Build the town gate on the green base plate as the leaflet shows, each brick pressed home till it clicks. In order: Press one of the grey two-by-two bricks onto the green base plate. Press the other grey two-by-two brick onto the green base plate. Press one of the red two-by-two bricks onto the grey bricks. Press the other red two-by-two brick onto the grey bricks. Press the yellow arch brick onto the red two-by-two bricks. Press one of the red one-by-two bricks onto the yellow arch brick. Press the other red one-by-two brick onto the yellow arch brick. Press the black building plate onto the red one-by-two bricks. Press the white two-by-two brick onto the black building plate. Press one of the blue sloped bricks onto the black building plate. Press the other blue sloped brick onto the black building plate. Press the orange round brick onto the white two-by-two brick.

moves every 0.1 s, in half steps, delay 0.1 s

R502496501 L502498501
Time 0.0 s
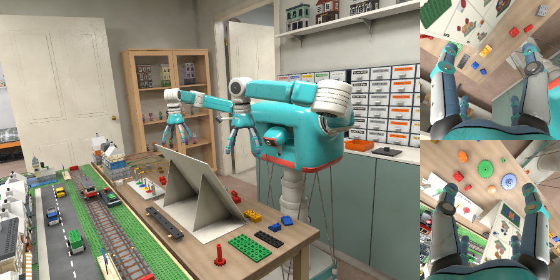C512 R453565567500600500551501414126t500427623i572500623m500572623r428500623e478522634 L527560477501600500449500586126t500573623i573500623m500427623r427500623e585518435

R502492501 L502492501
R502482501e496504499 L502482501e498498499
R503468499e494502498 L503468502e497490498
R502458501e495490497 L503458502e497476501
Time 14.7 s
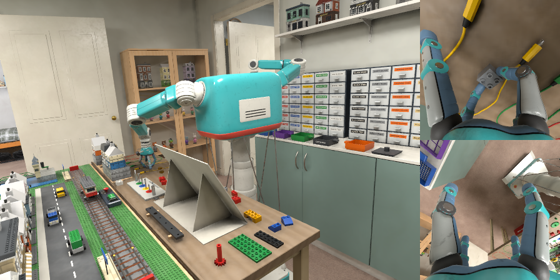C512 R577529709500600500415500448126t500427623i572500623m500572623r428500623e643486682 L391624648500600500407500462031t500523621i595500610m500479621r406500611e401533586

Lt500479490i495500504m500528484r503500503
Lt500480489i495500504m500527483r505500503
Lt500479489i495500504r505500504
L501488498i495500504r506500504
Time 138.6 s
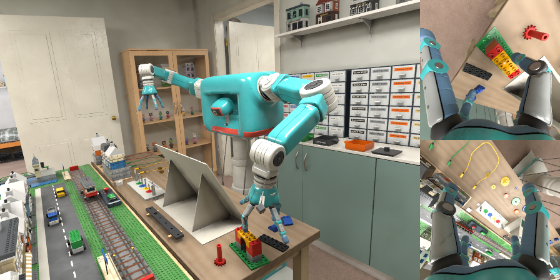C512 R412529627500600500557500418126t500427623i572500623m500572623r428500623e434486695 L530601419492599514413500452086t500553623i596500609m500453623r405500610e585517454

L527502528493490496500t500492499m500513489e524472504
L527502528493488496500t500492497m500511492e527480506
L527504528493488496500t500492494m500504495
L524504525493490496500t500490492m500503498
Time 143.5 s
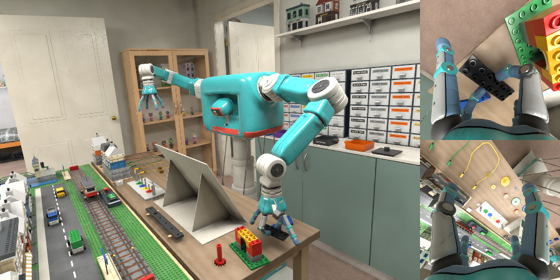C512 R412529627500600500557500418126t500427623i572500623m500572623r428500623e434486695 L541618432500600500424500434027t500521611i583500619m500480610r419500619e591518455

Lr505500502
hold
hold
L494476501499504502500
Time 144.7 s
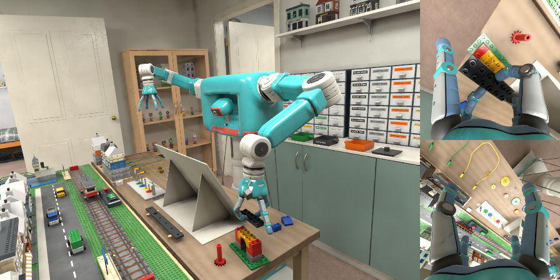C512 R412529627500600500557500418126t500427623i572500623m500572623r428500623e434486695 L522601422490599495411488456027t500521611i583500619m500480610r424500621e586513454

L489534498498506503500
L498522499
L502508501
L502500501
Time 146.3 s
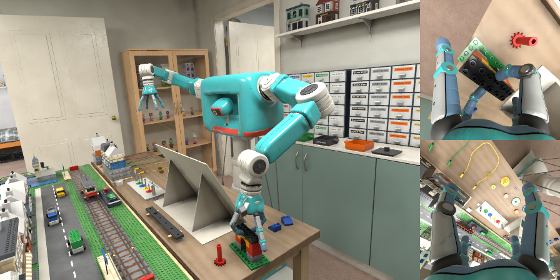C512 R412529627500600500557500418126t500427623i572500623m500572623r428500623e434486695 L520611422488599495410487459027t500521611i583500619m500480610r424500621e581521453

hold
hold
L503502502t500495498m500507498
L503498502t500498499i501500500m500503499
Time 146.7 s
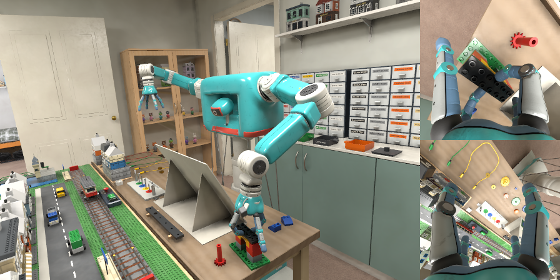C512 R412529627500600500557500418126t500427623i572500623m500572623r428500623e434486695 L519612421487599495410486459026t500520610i583500619m500481609r424500621e581521453

L502496501t500501500m500499500
L502494501t500502500m500498500
L502494501t500503500m500497500
L502492501t500504500i499500501m500496500
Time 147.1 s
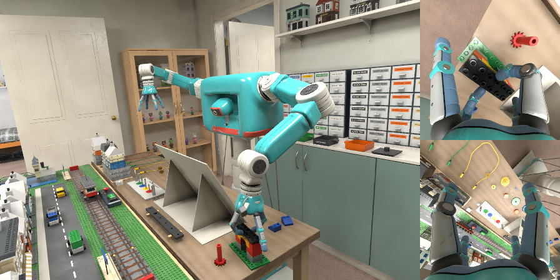C512 R412529627500600500557500418126t500427623i572500623m500572623r428500623e434486695 L520611422488599495410487459029t500522610i583500619m500479610r424500621e581521453

L500482500t500509502i506500496m500489503r491500495
L500472500500498500500t500509503i508500494m500490504r486500492
L502470501501486498500i506500496m500492503
L501474503503470499500r488500492
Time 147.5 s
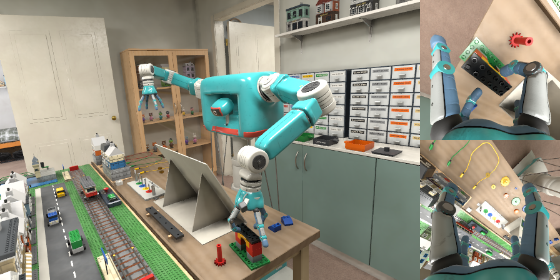C512 R412529627500600500557500418126t500427623i572500623m500572623r428500623e434486695 L520608422488599495411487457048t500531613i588500616m500470613r415500616e582519453

L500484500504444498500i508500493r491500494
L500494500507418497500i507500494
L500498500509402497500
L502496501509392497500r499500499
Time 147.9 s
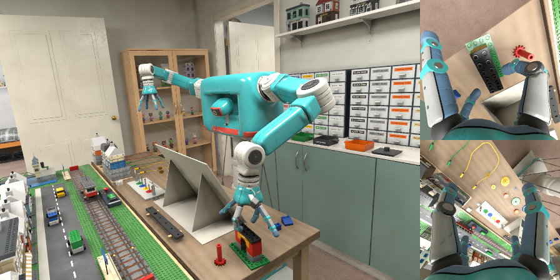C512 R412529627500600500557500418126t500427623i572500623m500572623r428500623e434486695 L520605422493600495441491420052t500533613i594500610m500467613r404500609e581517453

L502498501509390497500
L500500500509394497500i501500499
L500502500507408497500
L502506501506426499500
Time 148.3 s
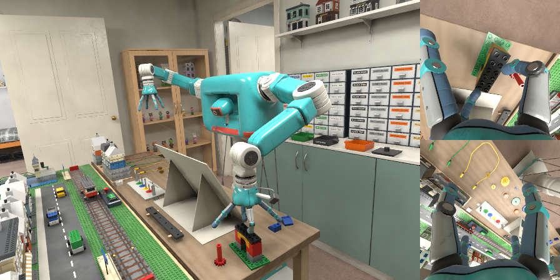C512 R412529627500600500557500418126t500427623i572500623m500572623r428500623e434486695 L520605421499600498516498401052t500533613i596500609m500467613r404500609e578519453

L502510501503458499500
L502514501501486498500
L502514501
L502514501
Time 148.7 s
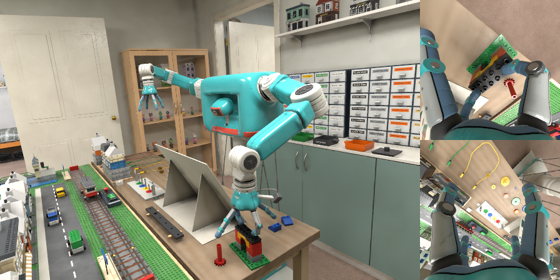C512 R412529627500600500557500418126t500427623i572500623m500572623r428500623e434486695 L520608422500600500542500409052t500533613i596500608m500467613r404500609e576521453

L502514501
L503518499m500498501
L502520501t500501501
L502524501t500502502m500498502
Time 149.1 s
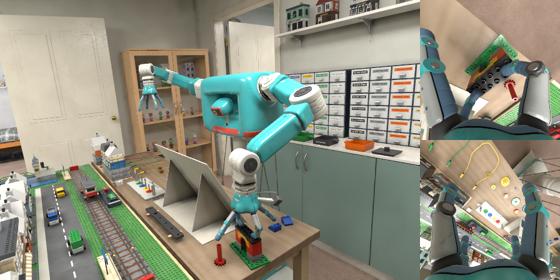C512 R412529628500600500557500418126t500427623i572500623m500572623r428500623e434486695 L520610421500600499542499409050t500532612i596500608m500468612r404500609e575522453

L502528501m500497504
L503528502t500503504
L503528502t500504504m500496505
Lt500504505m500495506
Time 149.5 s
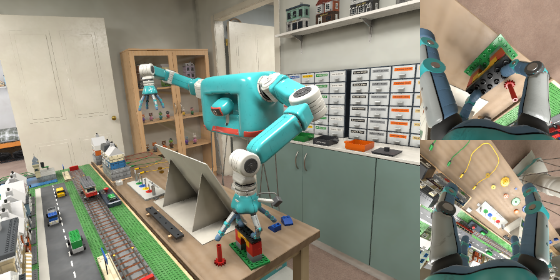C512 R412529628500600499557500418126t500427623i572500623m500572623r428500623e434486695 L520610421500600499541499409048t500531611i596500608m500469610r404500609e575523453

hold
Lt500505505m500494507
Lm500493507
L503530502t500506504
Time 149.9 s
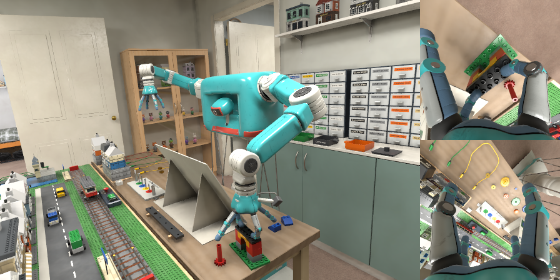C512 R412529628500600500557500418126t500427623i572500623m500572623r428500623e434486695 L520611421500600499541499409048t500531612i596500608m500469612r404500609e575523453

L503530502t500505503m500492507
Lt500505502m500491507
Lm500490507
Lt500504501m500489507
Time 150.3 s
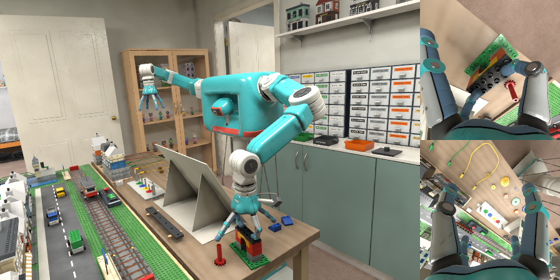C512 R412529628500600499557500418126t500427623i572500623m500572623r428500623e434486695 L520611422499600499541500409048t500532612i596500608m500470612r404500609e575523453

Lm500488507
Lm500487507
Lt500503501m500486508
Lm500485508
Lt500503501m500484508
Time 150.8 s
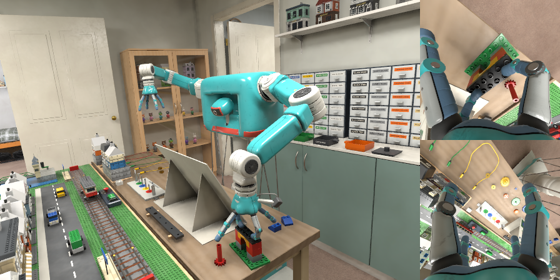C512 R412529628500600500557500418126t500427623i572500623m500572623r428500623e434486695 L519611422499600500541501409048t500532611i596500608m500470612r404500609e575523453

Lm500483509
Lt500502500m500482508
Lm500481508
hold
Lm500481508
Ri501500500r499500500
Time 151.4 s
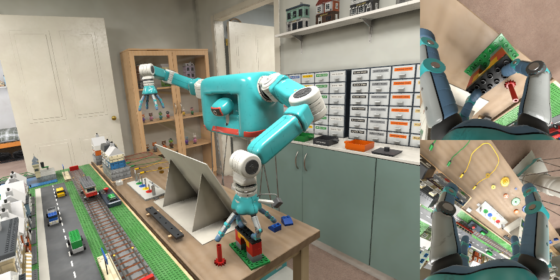C512 R412529628500600500557500418126t500427623i572500623m500572623r428500623e434486695 L520611421499600501541501409050t500532610i596500608m500469612r404500609e575523453

Ri506500498r494500498 Lt500501500m500481508
Ri512500494r488500494
Ri518500489r482500489 Lm500481508
Ri516500489r484500489 Lm500481508
Ri512500491r488500491
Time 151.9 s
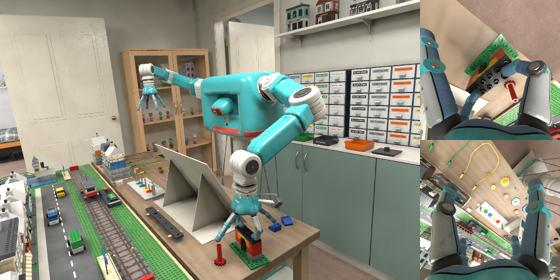C512 R412529628500600500557500418126t500427623i584500618m500572623r416500618e434486695 L520611421499600501541501409050t500532610i596500608m500469612r404500609e575523453

Ri507500494r493500494 Lt500500501m500480508
hold
hold
R486476488500512500500t500506500m500494500 L502512504e496496499
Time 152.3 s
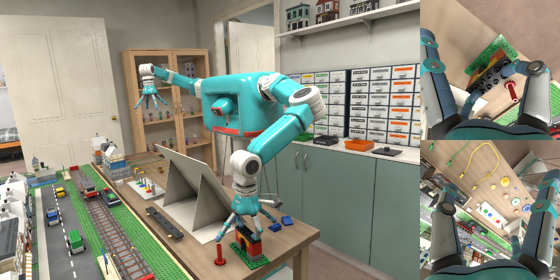C512 R412529628500600500557500418126t500427623i595500610m500572623r405500610e434486695 L520611421499600501541501409050t500532610i596500608m500468612r404500609e575523453

R470458480500526500500t500512500m500488500 L502496504
R448462466501542498500t500512500m500489500 L501488506t500501502
R432478458501556498500t500509499m500490499 L502482504t500501503
R429496448502562501500t500506500m500490500 L502474501m500494501
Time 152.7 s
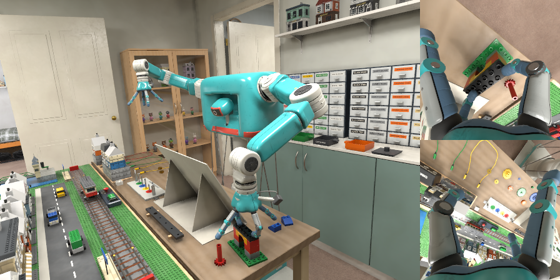C512 R404522622500600500536499407108t500440623i595500610m500561624r405500610e429487690 L520609422500600501541501409066t500533612i596500608m500453619r404500609e575521453

R435512443502562501500t500505500m500489500 L500462500m500509497
R446530440500564500500t500505500m500488500 L502450504500506500500m500515495
R452544439499564502500t500506500m500489500 L506438509500512500500m500514495
R455552441501564503500t500508500m500489500 L516420520500524500500
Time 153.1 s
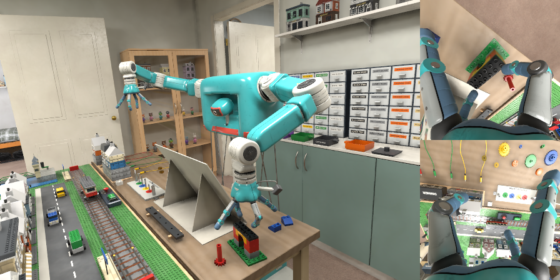C512 R390527609501600500488500401088t500447623i595500610m500547623r405500610e419491675 L520600422500600500539500408058t500533614i596500608m500461616r404500609e578516453

R457552442500564500500t500508500m500488500 L526406534500538500500
R457552442500562500500t500508500m500488500e481520442 L537402549500544500500
R456552447499558502500t500507500m500495500 L544404560500546500500
R462542456499542502500t500511500m500494500 L544412572500546500500
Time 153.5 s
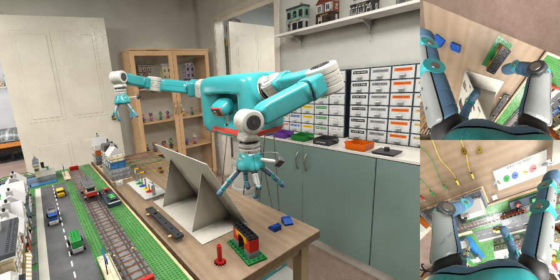C512 R380539596501600500444501417065t500456623i595500610m500534624r405500610e413496661 L526580430500600499512499401054t500533614i596500608m500466614r404500609e588504455

R472532467499522502500t500512500 L535418581500548500500
R485516483499508502500t500502500m500494499 L517420590501548498500
Rt500510497i499500500m500483494r501500500 L498420590501546498500
Rt500504499i501500499m500496499r498500498 L485424584501542498500
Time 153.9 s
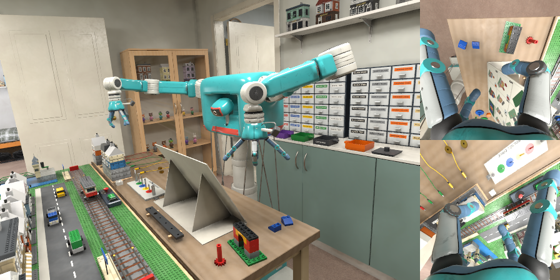C512 R375545590500600500432500427050t500466623i595500610m500529623r405500610e411499652 L531562448500600499476499403054t500533614i596500608m500466614r404500609e601492461

Rt500511497i500500499m500489496r500500499 L479430575501538498500
Rt500499501i503500497m500508502r497500497 L480444559503526499500
Rm500508502 L485460541502510501500
Rt500496502i506500495m500509503r497500497 L494480520
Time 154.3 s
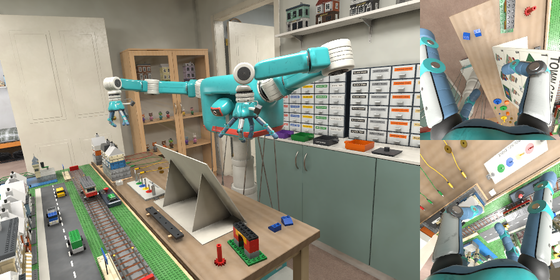C512 R375545590500600500432500427037t500473622i592500612m500523621r408500612e411499652 L527549463500600500454500411054t500533614i596500608m500466614r404500609e600489461

L500492507500500500500
Ri503500497 L502498501
Ri502500498
B500500501
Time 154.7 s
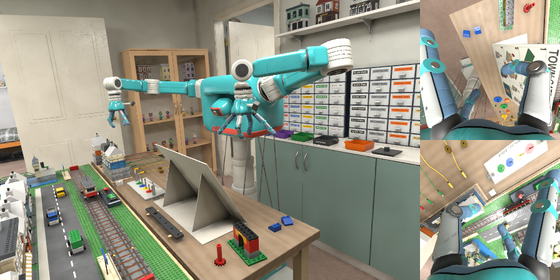C512 R375545590500600500432500427046t500470623i595500610m500529623r409500613e411499652 L527547464500600500453500412054t500533614i596500608m500466614r404500609e599489461

B500500509
B500500525
R503498499 L504498501 B500500544
R504496498 B500502556
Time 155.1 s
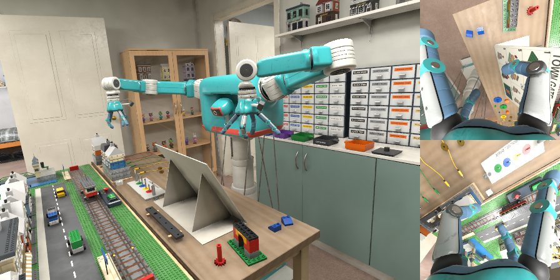C512 R374545583500600499435500424046t500470623i595500610m500529623r409500613e409499649 L532547465500600500458500409054t500533614i596500608m500466614r404500609e603489463

B500503561
R499500497 L500498500 B500505563
B500506557
B500509545
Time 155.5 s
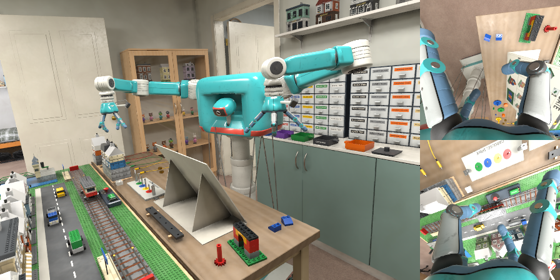C512 R378545555500600500450500413046t500470623i595500610m500529623r409500613e400499627 L555547467500600500475500403054t500533614i596500608m500466614r404500609e623489478

R499498502 B500511528
L498498499 B500512512
R498498506 L497498501
hold
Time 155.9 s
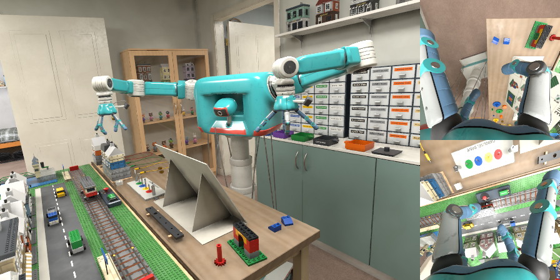C512 R380545545500600500456500410046t500470623i595500610m500529623r409500613e397499615 L562547469500600500481500402054t500533614i596500608m500466614r404500609e633489487

hold
hold
hold
hold
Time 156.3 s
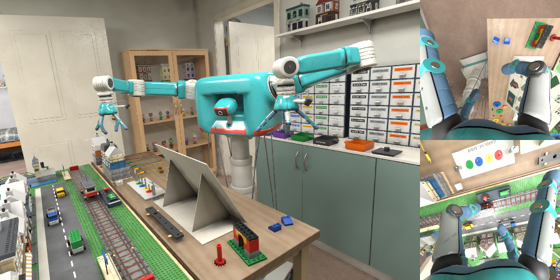C512 R380545546500600500456500410046t500470623i595500610m500529623r409500613e398499616 L563547469500600500481500402054t500533614i596500608m500466614r404500609e633489487

hold
hold
hold
R496516514500510500500 B500500500
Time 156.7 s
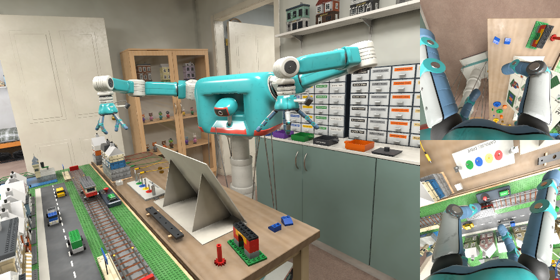C512 R381545546500600500456500410046t500470623i595500610m500529623r409500613e398500616 L563547470500600500481500402054t500533614i596500608m500466614r404500609e633489488

R491534528500522500500
R491542539499536502500
R484548539498550503500
R482552538499556502500 L495500497
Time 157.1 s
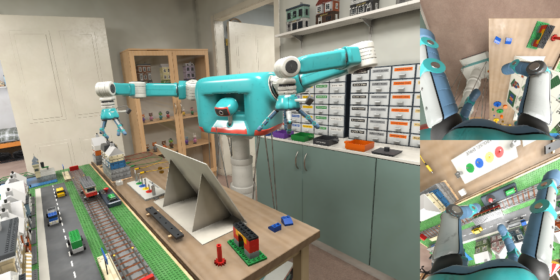C512 R379553552499600499439499421046t500470623i595500610m500529623r409500613e397502621 L564547471500600500482500402054t500533614i596500608m500466614r404500609e634489488

R485550541497556501500
R487548542498556503500
R486548539499556502500
R486550539499556502500
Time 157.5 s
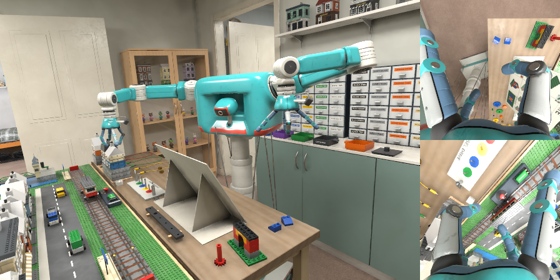C512 R375564560497600499412496454046t500470623i595500610m500529623r409500613e396506629 L563547470500600500482500402054t500533614i596500608m500466614r404500609e633489488

R485550538501556503500e500506526
R486548539501556503500e501508520
R487546537501558503500 L502496501
R486550539501558503500
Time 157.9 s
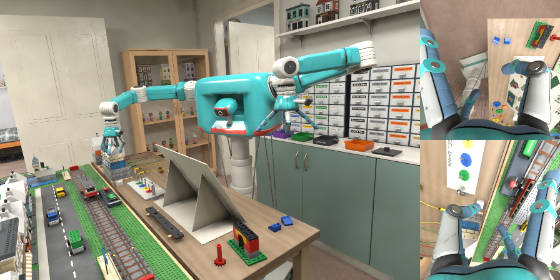C512 R372574567495600500401495489046t500470623i595500610m500529623r409500613e396509635 L563547470500600500482500402054t500533614i596500608m500466614r404500609e633489488

R485550538501556503500
R486550536501556503500 L503498502
R486550536501556503500
R488550533502556501500
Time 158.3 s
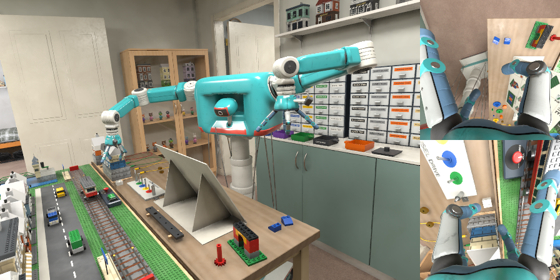C512 R368587576493600504407492537046t500470623i595500610m500529623r409500613e396513639 L563547470500600500481500402054t500533614i596500608m500466614r404500609e633489487

R486552532502556501500
R488554528503556502500
R492556523502552504500
R495550516501534503500
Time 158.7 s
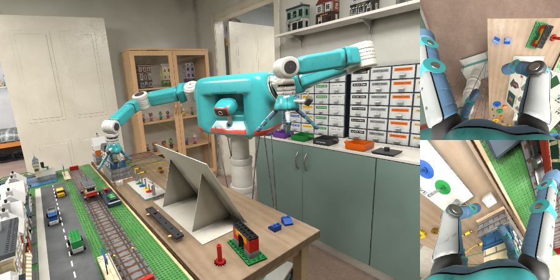C512 R365600583494600508431490572046t500470623i595500610m500529623r409500613e397518639 L563547470500600500481500402054t500533614i596500608m500466614r404500609e633489488

R496542509500514500500e502518489
R499524504
hold
hold
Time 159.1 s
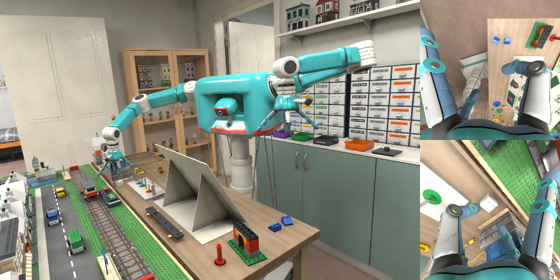C512 R364607584495599509439490579046t500470623i595500610m500529623r409500613e397523637 L563547470500600500481500402054t500533614i596500608m500466614r404500609e633489488

hold
R501516503500502500500
R502536504
R503544502
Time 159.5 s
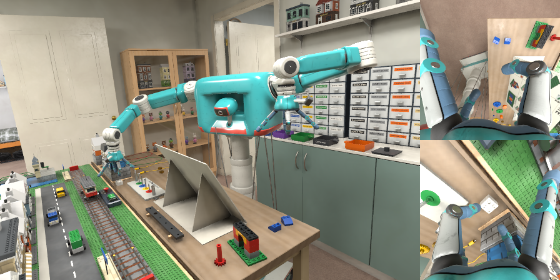C512 R364610585495599509440490579046t500470623i595500610m500529623r409500613e397524637 L563547470500600500481500402054t500533614i596500608m500466614r404500609e633489488

R502544501
R503540502
R502532501
R499520502
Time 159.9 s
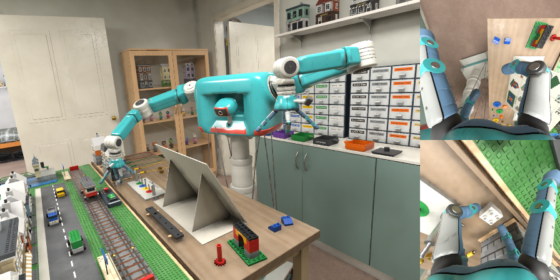C512 R365620585495599509440490579046t500470623i595500610m500529623r409500613e398530635 L563547470500600500481500402054t500533614i596500608m500466614r404500609e633489488

R500510500
R500502500
hold
R502498501
